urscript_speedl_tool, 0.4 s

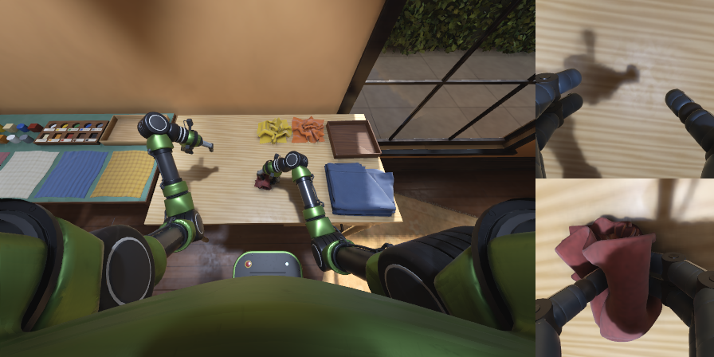R -4 800 418, -23 97 6, 96 24 -16, 20, tips 0 -18 143, 12 19 145, -12 19 145. L -298 643 486, 0 95 31, 100 0 0, 71, tips 0 44 146, 12 -44 147, -12 -44 147. Base. Head 0 62. Camera 1625, 0 88 47, 100 0 0

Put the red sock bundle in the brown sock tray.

speedl(in_tool([0.001, -0.009, 0.002, 0.00, 0.00, 0.00]), a=5) # right
rq_move(246) # right
set_thumb([0.000, 0.003, 0.001]) # right
set_index([0.000, 0.000, 0.000]) # right
set_middle([0.000, -0.003, 0.001]) # right
speedl(in_tool([0.000, 0.000, 0.000, 0.00, 0.00, 0.00]), a=5) # left
rq_move(110) # left
set_thumb([0.000, 0.000, 0.000]) # left
set_index([0.000, 0.000, 0.000]) # left
set_middle([0.000, 0.000, 0.000]) # left
set_base([0.000, 0.000, 0.000])
set_head([0.00, 0.00])
